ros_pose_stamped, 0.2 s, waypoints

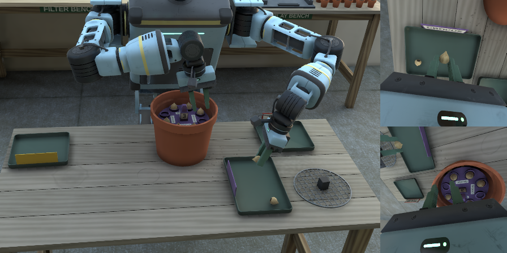R 429 43 995, 2 20 -98, 2 -98 -20, 30. L 554 222 870, 1 -31 -95, -99 11 -4, 23. Base. Camera 1642 -188 1780, -81 13 -58, 13 99 5
right_pose: {position: {x: 0.4292, y: 0.0430, z: 0.9945}, orientation: {x: -0.995, y: -0.010, z: -0.010, w: 0.101}}
right_gripper: {position: 0.0299}
left_pose: {position: {x: 0.5538, y: 0.2221, z: 0.8703}, orientation: {x: 0.655, y: -0.740, z: 0.119, w: 0.100}}
left_gripper: {position: 0.0229}
base: {forward: 0.0000, left: 0.0000, turn_left: 0.000}

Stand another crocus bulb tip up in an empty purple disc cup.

right_pose: {position: {x: 0.4504, y: 0.0636, z: 1.0074}, orientation: {x: -0.971, y: -0.003, z: -0.005, w: 0.240}}
right_gripper: {position: 0.0329}
left_pose: {position: {x: 0.5209, y: 0.1817, z: 0.9297}, orientation: {x: 0.650, y: -0.698, z: 0.221, w: 0.203}}
left_gripper: {position: 0.0200}
base: {forward: -0.0002, left: -0.0002, turn_left: 0.000}
